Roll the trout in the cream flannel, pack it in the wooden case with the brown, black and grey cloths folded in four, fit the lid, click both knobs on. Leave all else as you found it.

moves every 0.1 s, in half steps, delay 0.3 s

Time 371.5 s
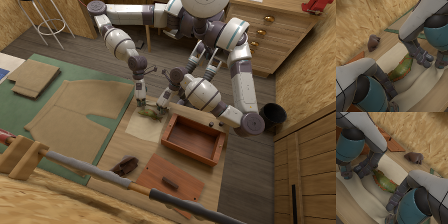C561 R462719383500600500495500400006t521541654i530567655m506568655e391648500 L493718371499600499554501584005t521456653i530430655m506431655e602685329

Rt500508499 Lt500495500i500505499m500505500
Rt501508499 Lt501492497i499509497m500503498
Rt501507499 Lt502480493i499517494m500507496
Rt502516494i499493497m500496498 Lt503470487i498524490m501510494
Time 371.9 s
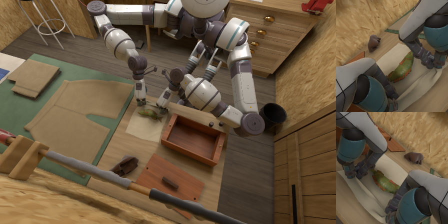C561 R462719383500600500495500400000t521546654i530559654m506561654e391648500 L493718371499600499554501584000t521452654i530434656m506437655e602685329

Rt503527489i499486494m501492496 Lt504468486i498525489m501510495
Rt505534486i499482492m501490495
Rt505534486 Li497523490
L501506498
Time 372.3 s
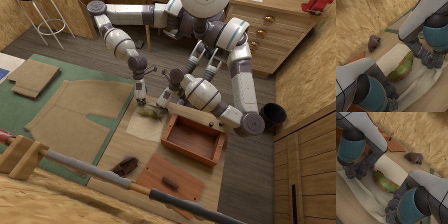C561 R462719383501600500495500400000t520547654i529559653m506561654e391648500 L493718371499600499554501584000t521452654i531436655m506439654e602685329

Ri499483492
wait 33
R497500497 L499500497
R497492497 L499494497e500488496
R498486495 L499486497
